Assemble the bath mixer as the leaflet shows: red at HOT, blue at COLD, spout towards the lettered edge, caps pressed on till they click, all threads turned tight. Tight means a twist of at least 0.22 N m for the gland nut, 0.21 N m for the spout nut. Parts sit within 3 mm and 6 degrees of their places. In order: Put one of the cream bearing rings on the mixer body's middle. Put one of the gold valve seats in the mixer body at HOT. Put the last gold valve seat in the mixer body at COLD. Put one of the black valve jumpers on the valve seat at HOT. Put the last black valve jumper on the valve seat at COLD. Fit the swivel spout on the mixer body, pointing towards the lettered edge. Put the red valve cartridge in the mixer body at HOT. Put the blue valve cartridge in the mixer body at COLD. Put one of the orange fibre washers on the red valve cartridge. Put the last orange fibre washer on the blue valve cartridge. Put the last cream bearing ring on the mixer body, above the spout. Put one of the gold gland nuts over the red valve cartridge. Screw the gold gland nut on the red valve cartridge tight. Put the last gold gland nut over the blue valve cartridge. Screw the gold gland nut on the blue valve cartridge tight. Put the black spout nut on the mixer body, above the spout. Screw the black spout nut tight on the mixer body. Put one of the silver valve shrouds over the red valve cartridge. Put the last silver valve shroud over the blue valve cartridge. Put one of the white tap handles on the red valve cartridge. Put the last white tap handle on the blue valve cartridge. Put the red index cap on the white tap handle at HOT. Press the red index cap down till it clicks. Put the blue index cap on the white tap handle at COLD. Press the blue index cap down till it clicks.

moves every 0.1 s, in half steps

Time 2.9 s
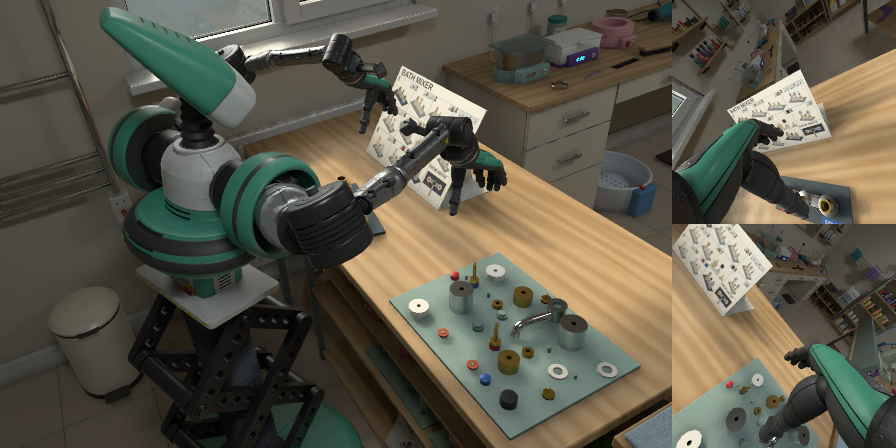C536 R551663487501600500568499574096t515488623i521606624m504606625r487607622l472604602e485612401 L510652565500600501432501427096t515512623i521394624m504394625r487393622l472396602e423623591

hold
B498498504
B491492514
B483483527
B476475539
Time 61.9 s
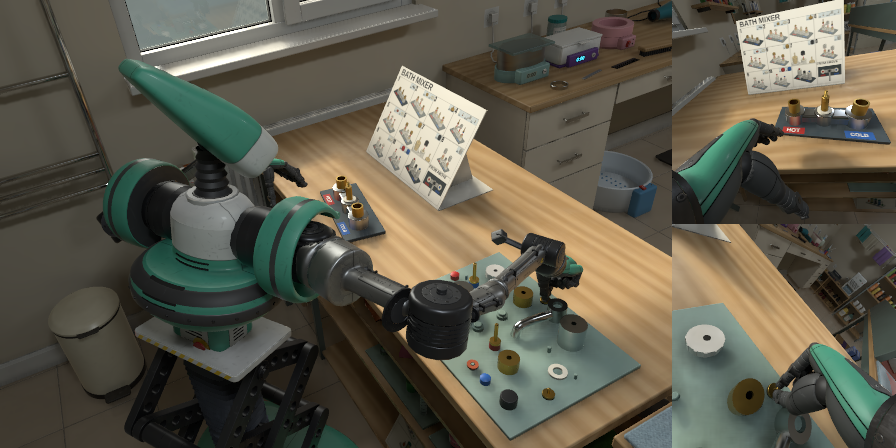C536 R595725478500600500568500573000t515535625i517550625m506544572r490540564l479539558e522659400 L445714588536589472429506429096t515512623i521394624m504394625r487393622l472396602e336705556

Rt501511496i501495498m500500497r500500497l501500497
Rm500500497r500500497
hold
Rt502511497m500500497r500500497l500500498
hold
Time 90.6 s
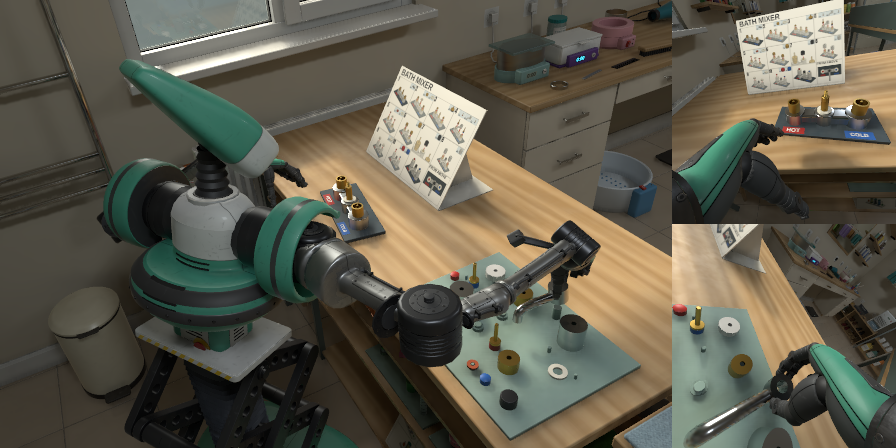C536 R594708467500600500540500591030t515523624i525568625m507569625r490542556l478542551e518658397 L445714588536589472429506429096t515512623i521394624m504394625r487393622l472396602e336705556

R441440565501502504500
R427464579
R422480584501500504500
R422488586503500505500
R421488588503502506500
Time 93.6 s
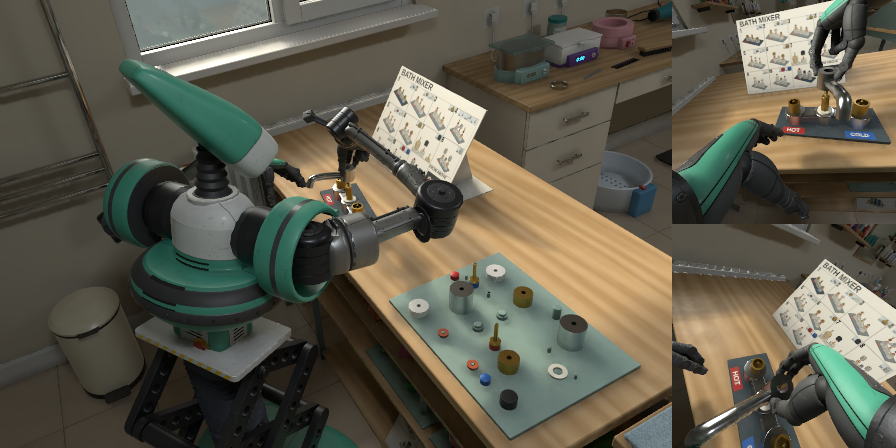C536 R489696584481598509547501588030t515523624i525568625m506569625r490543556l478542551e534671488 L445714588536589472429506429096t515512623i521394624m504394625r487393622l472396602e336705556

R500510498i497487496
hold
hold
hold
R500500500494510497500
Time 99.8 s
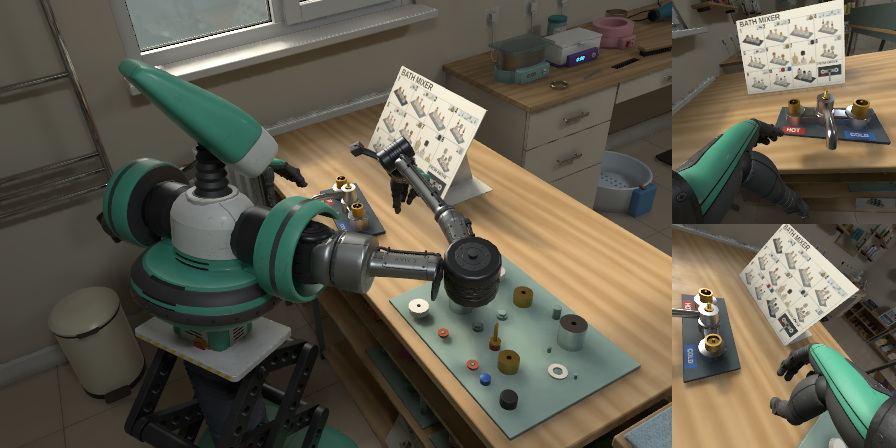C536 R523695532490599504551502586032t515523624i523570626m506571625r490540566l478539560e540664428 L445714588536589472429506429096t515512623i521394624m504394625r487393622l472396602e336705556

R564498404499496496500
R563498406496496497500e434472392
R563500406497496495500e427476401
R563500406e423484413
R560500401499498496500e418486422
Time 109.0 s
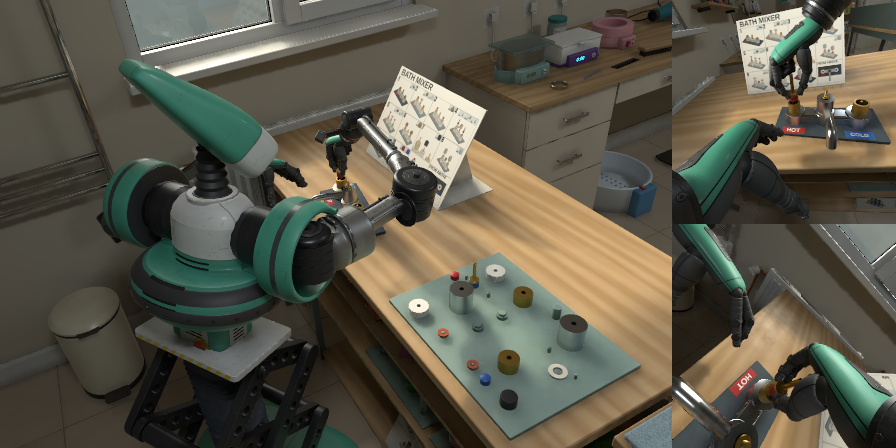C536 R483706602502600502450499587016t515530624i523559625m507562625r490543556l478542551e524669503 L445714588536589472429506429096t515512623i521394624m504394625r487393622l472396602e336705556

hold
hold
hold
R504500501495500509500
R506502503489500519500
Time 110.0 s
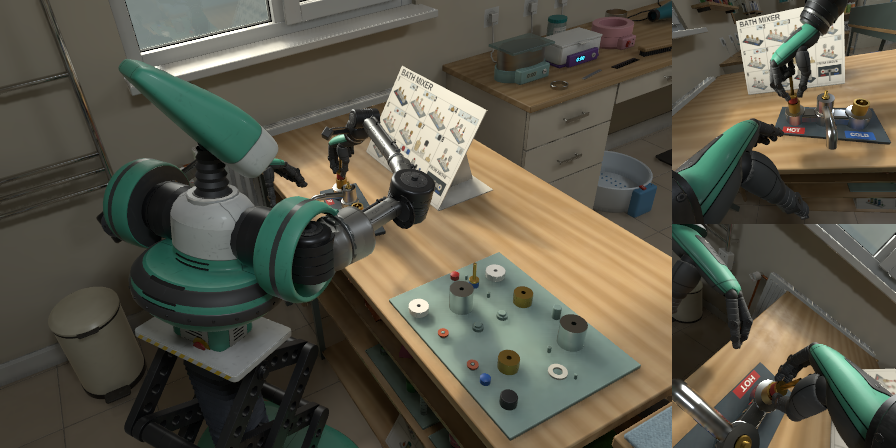C536 R483708602493600496450500587016t515530624i523559625m507562625r490543556l478542551e522671504 L445714588536589472429506429096t515512623i521394624m504394625r487393622l472396602e336705556

R504502501
R502502500503500496500
R498502500503500494500
R494502497505500491500
R494502497505500491500
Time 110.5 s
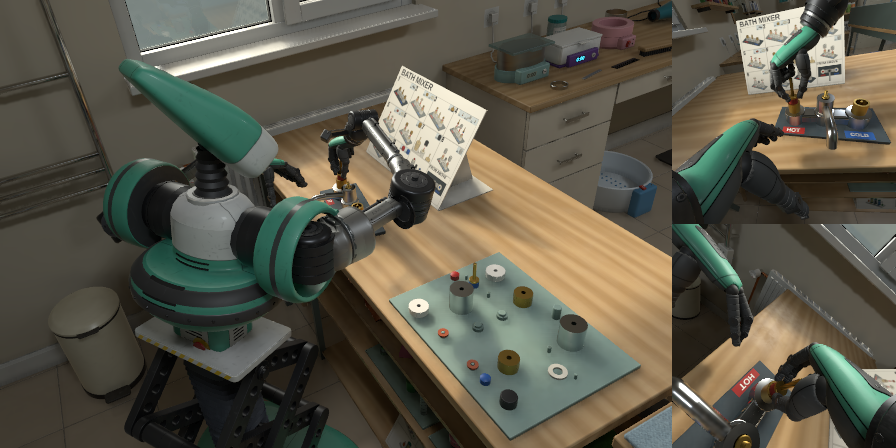C536 R483709603496600498450500587016t515530624i523559625m507562625r490543556l478542551e523671504 L445714588536589472429506429096t515512623i521394624m504394625r487393622l472396602e336705556

R496504497505500493500
R498504498503500494500
R498504498
hold
hold
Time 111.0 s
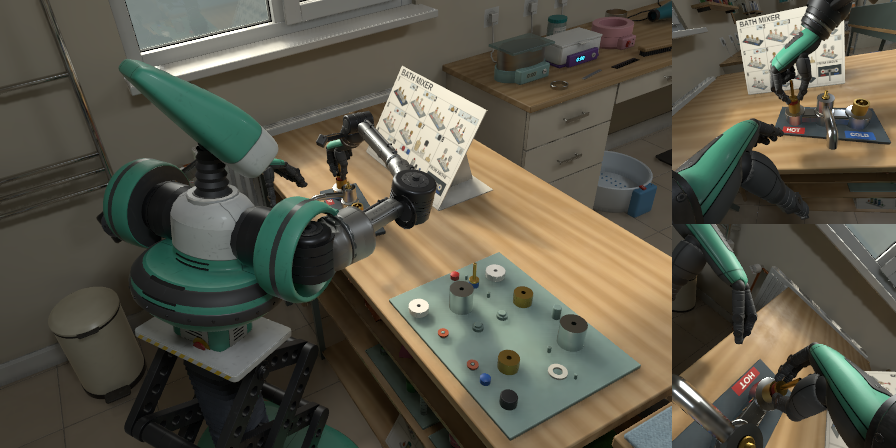C536 R483710602501600501450500587016t515530624i523559625m507562625r490543556l478542551e523671503 L445714588536589472429506429096t515512623i521394624m504394625r487393622l472396602e336705556

R500498500
Rt502511497
Rt501505498i500497499m500498499
R500498500502502500500t499500500i500499500m500499500
Rt500499500i500501500m500501500
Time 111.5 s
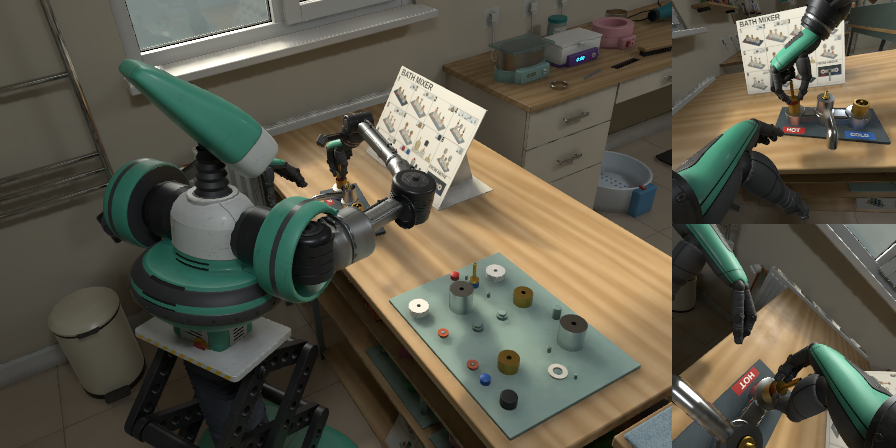C536 R483710602501600501450500587017t515529624i524559626m507562625r490543556l478542551e523671503 L445714588536589472429506429096t515512623i521394624m504394625r487393622l472396602e336705556

R500500498500500500500t500499500i500502500m500502500
R500488498t500498500i500503500m500503500
R500468500t500498500i500503500m500503500e500478502
R500442500t500494500i500510500m500506500r500498503l500499503
R500422500t500496500r500497504
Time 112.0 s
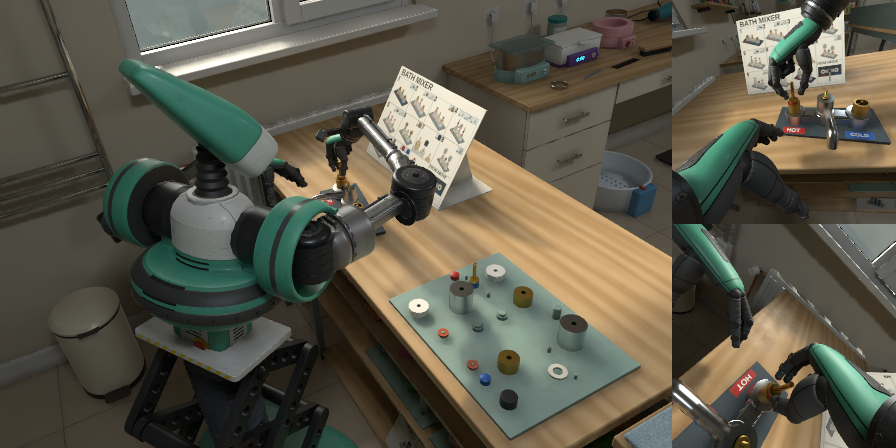C536 R483704602501600501450500587025t515525624i524565626m507567625r490543557l478541551e523668503 L445714589536589472429506429096t515512623i521394624m504394625r487393622l472396602e336705556

R510418483500502500500i500506500r500498507l501498506
R530430456500508500500l500499504
R552454426500514500500r500500504l500500503
R565480410500518500500l500500502e562492414
R568498402498520502500r500500502e560498401
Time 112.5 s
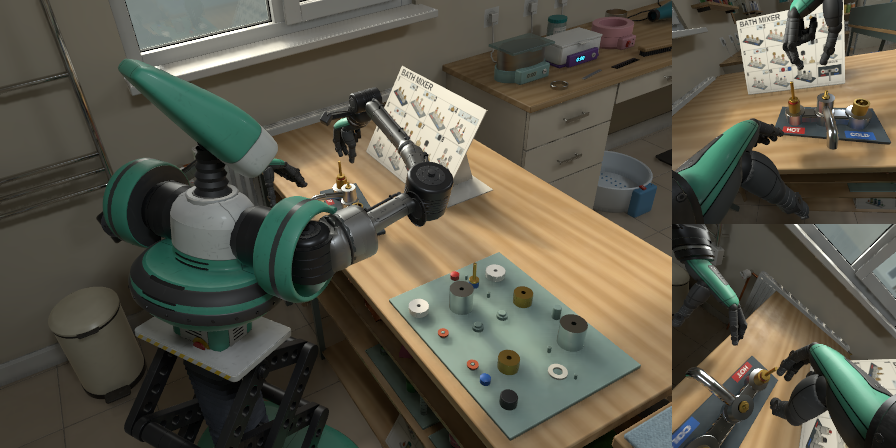C536 R492690590501600502458499591033t514523624i524571626m507570625r490540564l478540557e532663492 L445714588536589472429506429096t515512623i521394624m504394625r487393622l472396602e336705556

R566508402498520502500e552502396
R566510402498522502500l501500501e545506391
R568512402498526500500r500500501e535504390
R568510402498528500500
R568508402498528500500l500499501
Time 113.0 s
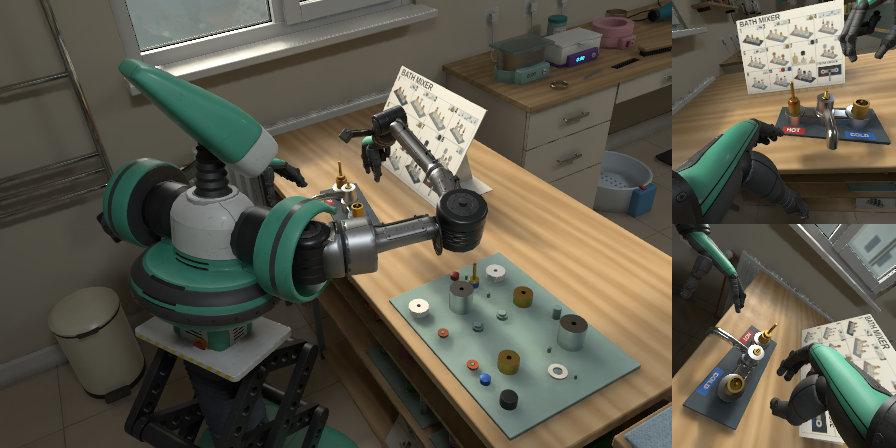C536 R508692566501600502477499597033t514523624i524571626m507570625r490540566l479540559e543663465 L445714589536589472429506429096t515512623i521394624m504394625r487393622l472396602e336705556

R568510402498528502500
R568510402498528502500
R568510402498528502500
R568510402498528500500
R568510402498528500500
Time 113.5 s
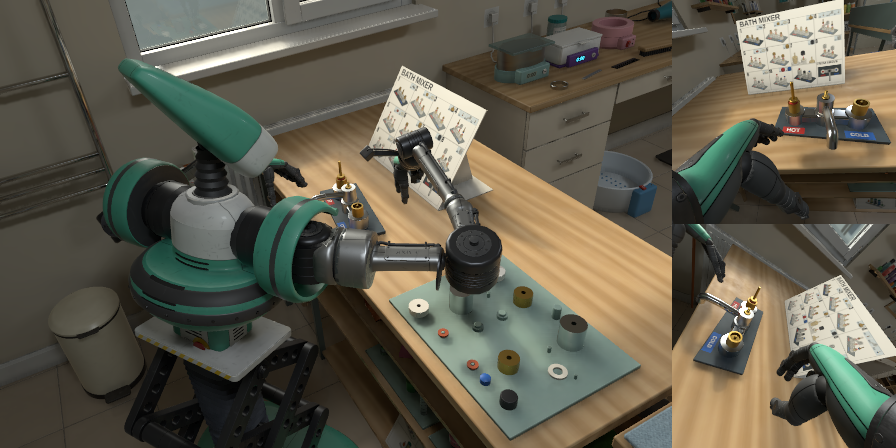C536 R525694542500600501501499600033t514523624i524571626m507570625r490540566l478539560e542663436 L445714588536589472429506429096t515512623i521394624m504394625r487393622l472396602e336705556

R568510404498528500500
R568510404498528502500
R566508404498526502500
R566508404498524500500e445494412
R568508404498524500500
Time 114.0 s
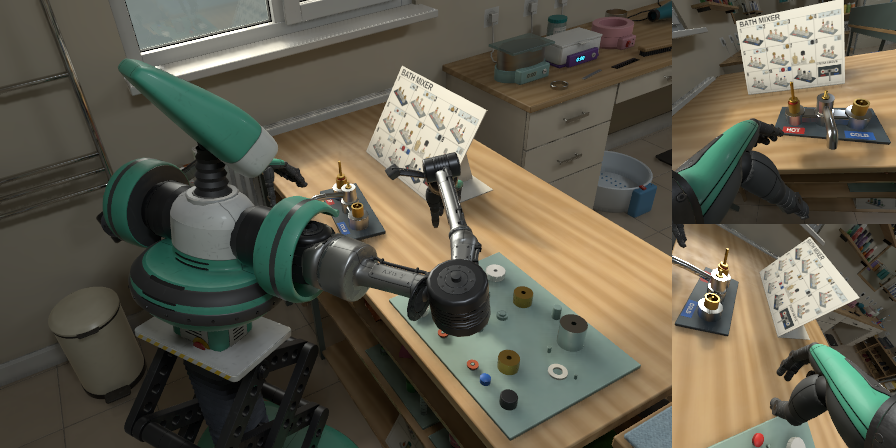C536 R542697518500600501525499597033t514523624i524571626m507570625r490540566l478539560e530660410 L445714588536589472429506429096t515512623i521394624m504394625r487393622l472396602e336705556

R565512406498522500500
R565518408498518500500
R555526423498514500500
R540534443498512500500
R525538467500508500500
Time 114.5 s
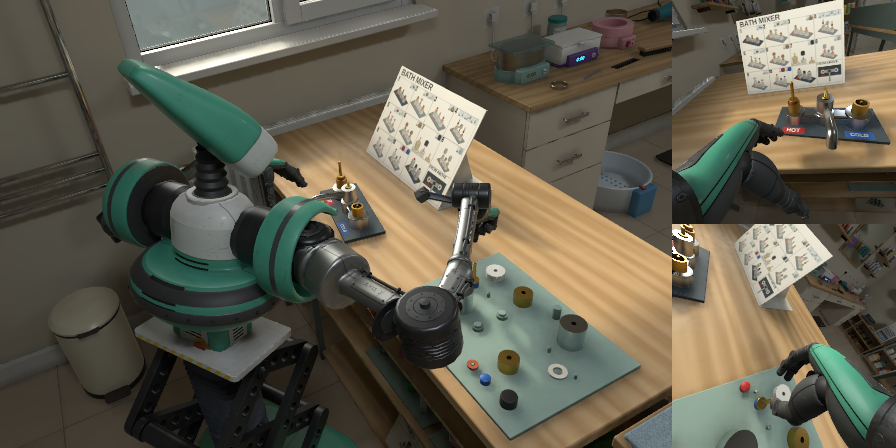C536 R556702497500600500539500592033t514523624i524571626m507570625r490540566l478539560e517659396 L445714588536589472429506429096t515512623i521394624m504394625r487393622l472396602e336705556

R510538483500504500500
R503530494
hold
hold
hold
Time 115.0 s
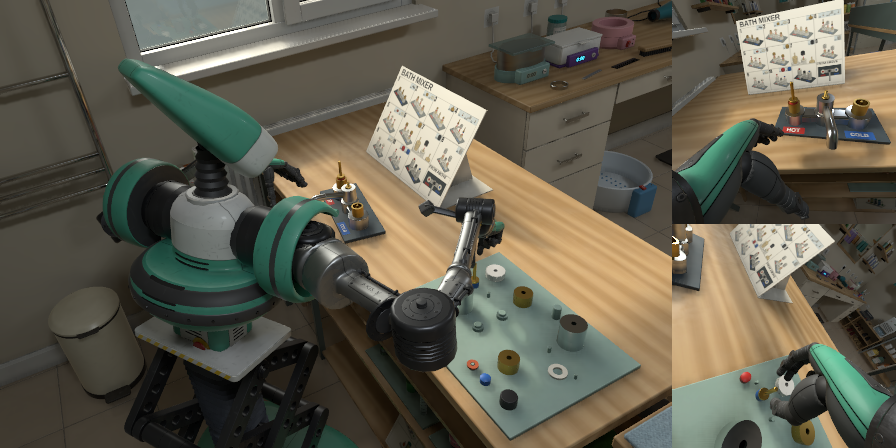C536 R557708495500600500540500591033t514523624i524571626m507570625r490540566l478539560e515658395 L445714588536589472429506429096t515512623i521394624m504394625r487393622l472396602e336705556

R502508502e502506500
R504516503e504508503
R504530501
R502538500
R500544500
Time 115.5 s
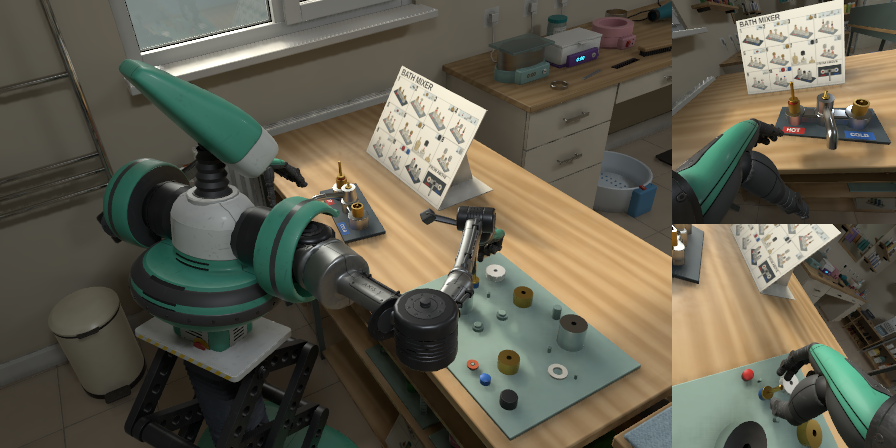C536 R558715495500600500540500591033t514523624i524571626m507570625r490540566l478539560e516659395 L445714588536589472429506429096t515512623i521394624m504394625r487393622l472396602e336705556

R498544500
R498544498
R498542500t501503500i500496500m500497500
R500532500t501505500i500494500m500495500
R500518500i500494500
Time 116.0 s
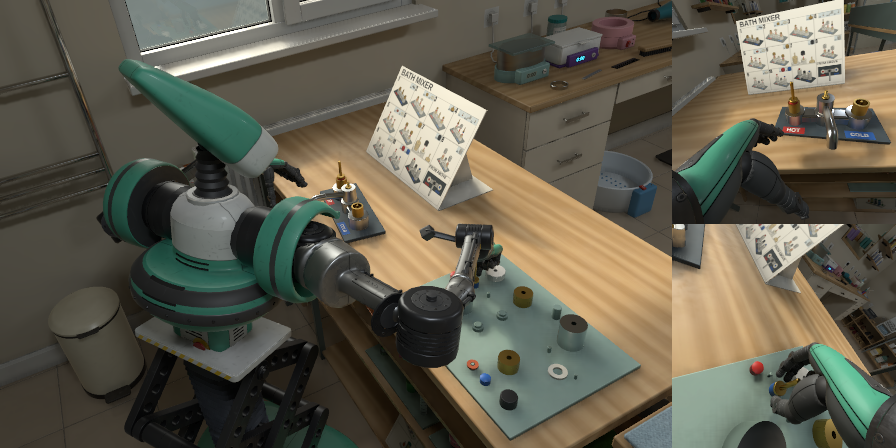C536 R558724495500600500540500591025t515526624i524566626m507567625r490540566l478539560e517659397 L445714588536589472429506429096t515512623i521394624m504394625r487393622l472396602e336705556

R500506500500502500500t500504500i500494500m500495500
Rt500504500i500494500m500495500
R500500500i500494500m500495500
R500500498500498500500t500499500i500494500m499500500
Rt500501500i500498500m499499500
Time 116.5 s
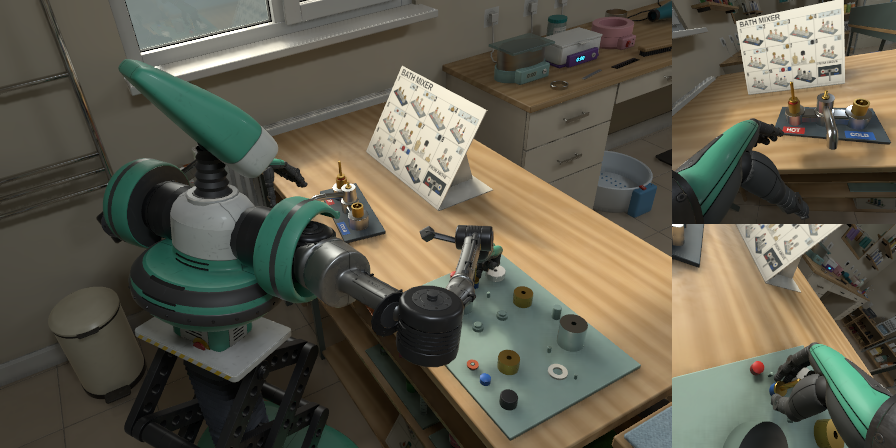C536 R558725495500600500540500591018t515528625i524559626m506563626r490540566l478539560e518659397 L445714588536589472429506429096t515512623i521394624m504394625r487393622l472396602e336705556

Rt500506499i499498499m500497499r500500499l501501499
Rt501512497i499497498m500495498r500500497l501501497
R500500500t501510497
Rt501509498i499495499m500495499r500500497l501500497
R500492500i499495499m500494498r500500497l501500498
R500480500l500500498
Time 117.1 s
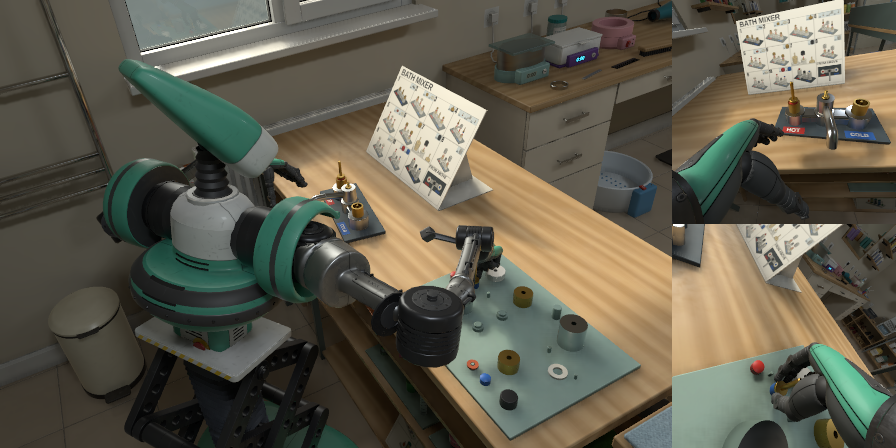C536 R558725495500600500540500591016t515529624i524559626m507562626r490540562l479540556e518659397 L445714588536589472429506429096t515512623i521394624m504394625r487393622l472396602e336705556

R495466507t500510498r500500497l500500498
R485458518500498500500l500500498
R467456534500496500500t501511497r500501497l500501498e511510508
R450458554500494500500i499495498r500501497l500501498
R436464570500492500500l500501498
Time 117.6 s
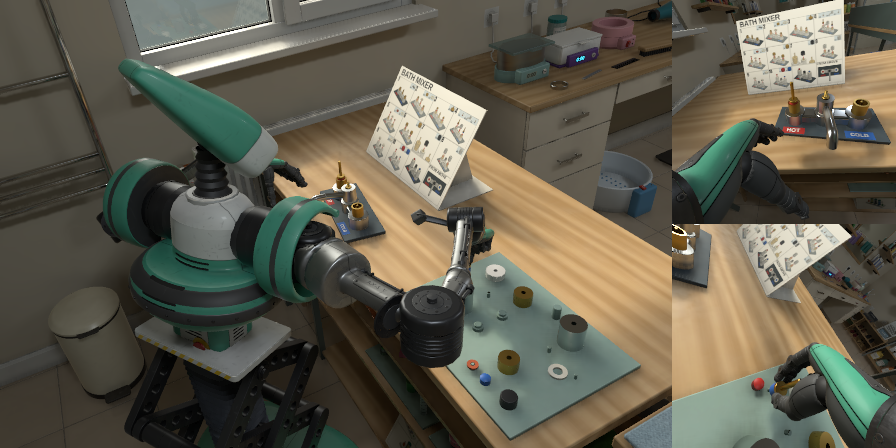C536 R552715502500600500538500592015t515530624i524558626m507562626r490541558l478540553e519660398 L445714588536589472429506429096t515512623i521394624m504394625r487393622l472396602e336705556

R427472579500490500500t501512497i499494498m499494498r500501498
R422474582500490500500l500501499
R422474584500488500500r500501499
R422474584500488500500m500493497r500502499
R422476584500486500500
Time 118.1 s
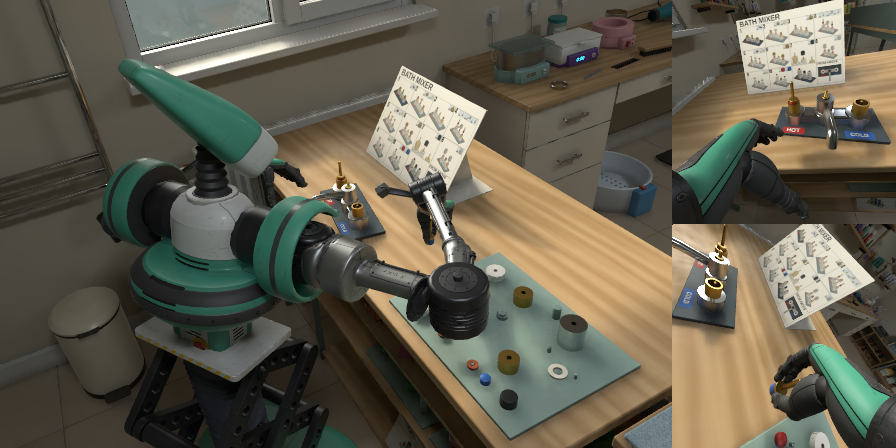C536 R534709522500600500530500595015t515530624i524558626m506562626r490542556l478542551e533662414 L445714588536589472429506429096t515512623i521394624m504394625r487393622l472396602e336705556

R422476584502486502500
R422476584502488502500
R422474582502488500500e533506613
R422474582500488500500e526500619
R422474584500488500500e518496622
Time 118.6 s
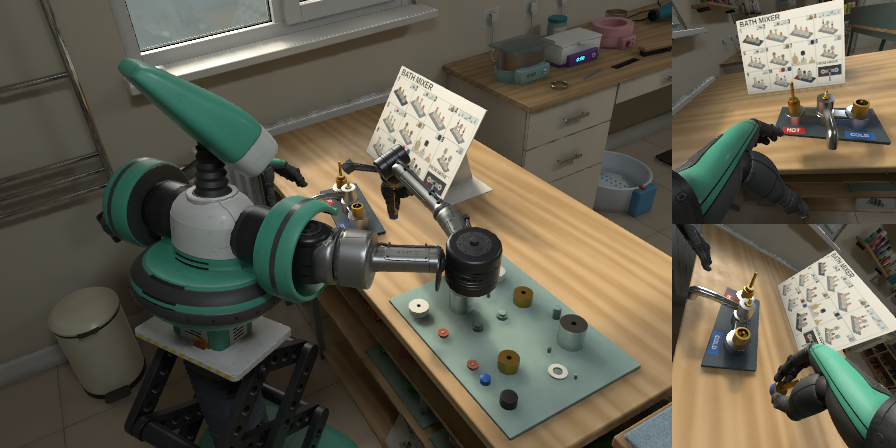C536 R514702543500600500519500598015t515530624i524558626m506562626r490543556l478542551e543664441 L445714588536589472429506429096t515512623i521394624m504394625r487393622l472396602e336705556

R424478585500488500500
R426480581502490500500
R431486573502492500500
R442502559502494500500
R458518543
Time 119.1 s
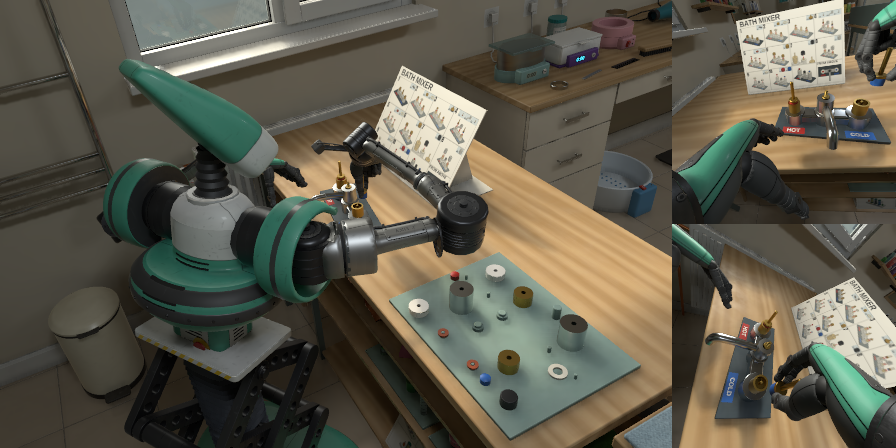C536 R497699562500600499511501599015t515530624i524558626m506562626r490543556l478542551e542664468 L445714588536589472429506429096t515512623i521394624m504394625r487393622l472396602e336705556

R477530523502498500500
R491532509
R498524500e498504500
R500512498
hold
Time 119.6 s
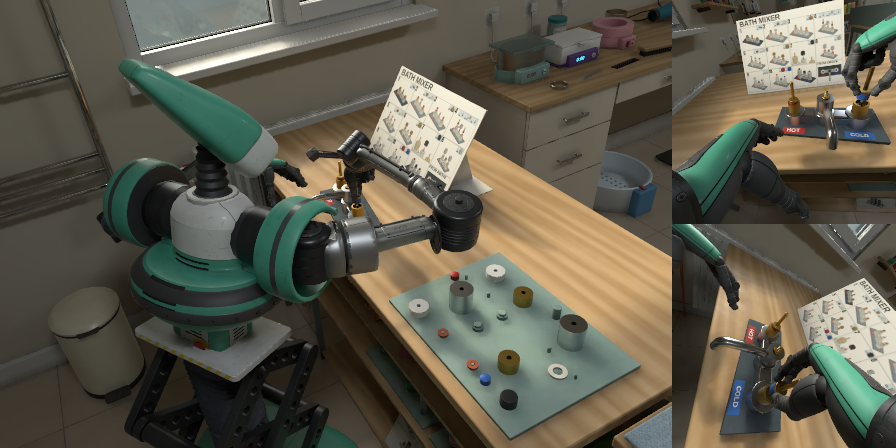C536 R494705566500600500510500599015t515530624i524558626m506562626r490543556l478542551e541666472 L445714588536589472429506429096t515512623i521394624m504394625r487393622l472396602e336705556

hold
hold
R498502498499500496500
R497504495499500492500
R496508497
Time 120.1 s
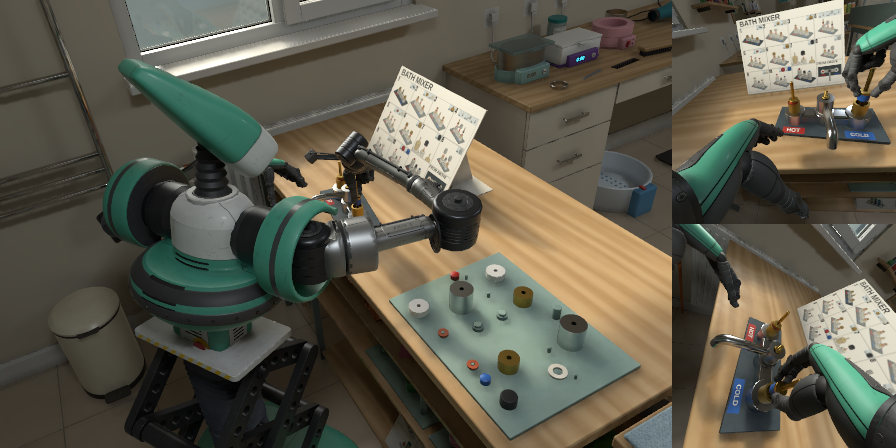C536 R493706565503600500510500599015t515530624i524558626m506562626r490543556l478542551e541666472 L445714588536589472429506429096t515512623i521394624m504394625r487393622l472396602e336705556

R498508500501500496500
R500506500
hold
hold
hold
R502500498501500510500
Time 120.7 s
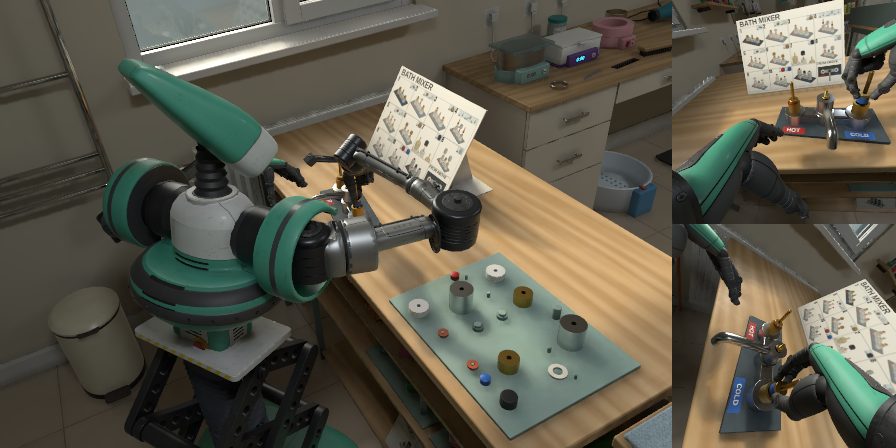C536 R493707565504600500510500599015t515530624i524558626m506562626r490543556l478542551e541667473 L445714588536589472429506429096t515512623i521394624m504394625r487393622l472396602e336705556

R506500499504500519500
R506502499
R502502498501500506500
hold
R500502500
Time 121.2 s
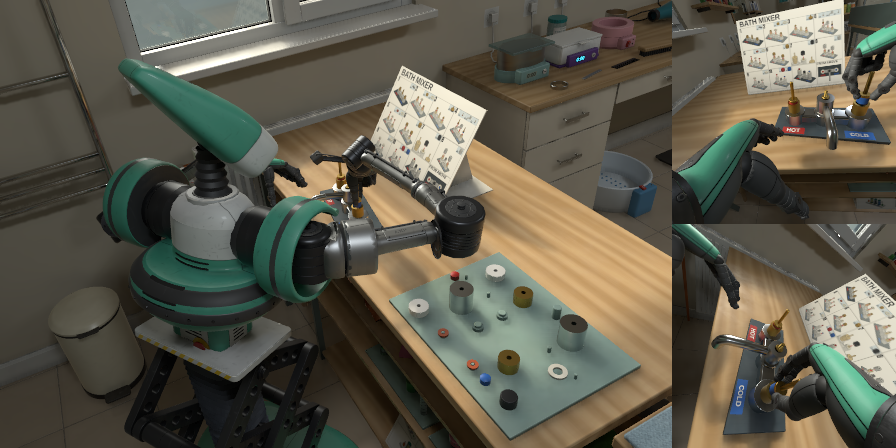C536 R494708565495600501510499599015t515530624i524558626m506561626r490543556l478542551e542668469 L445714588536589472429506429096t515512623i521394624m504394625r487393622l472396602e336705556

hold
R502502498
R500502500500500498500
R498502500499500494500
R496504499499500490500
